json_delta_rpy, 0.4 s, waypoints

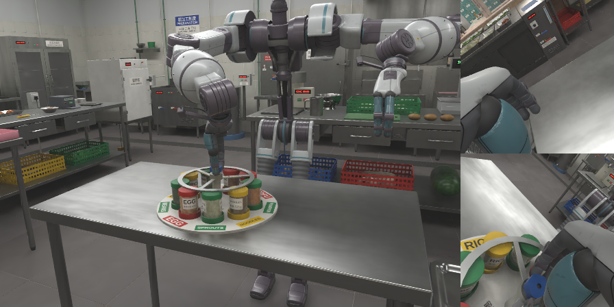R 723 -23 132, 0 0 -100, -93 -37 0, 33, tips 21 30 154, 30 84 156, 6 82 155. L 578 440 249, 0 0 -100, -100 0 0, 75, tips 21 -11 153, 30 -105 155, 6 -106 155. Base. Camera 1666 423 445, -89 -37 -25, -38 92 -3

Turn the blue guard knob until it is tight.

{"right": {"position": {"x": 0.4, "y": 0.0, "z": -0.7}, "rotation": {"roll": 0.0, "pitch": 0.0, "yaw": -13.7}, "grip": 0.13, "thumb": {"thumb_x": 3.0, "thumb_y": 26.8, "thumb_z": -8.2}, "index": {"index_x": 0.1, "index_y": -18.8, "index_z": -6.4}, "middle": {"middle_x": -0.2, "middle_y": -7.9, "middle_z": -4.1}}, "left": {"position": {"x": 0.2, "y": 0.1, "z": -0.2}, "thumb": {"thumb_x": 0.1, "thumb_y": 0.3, "thumb_z": 0.0}, "index": {"index_x": 0.0, "index_y": -0.2, "index_z": 0.0}, "middle": {"middle_x": 0.0, "middle_y": -0.2, "middle_z": 0.0}}, "base": {"forward": 0.0, "left": -0.1, "turn_left": 0.0}}
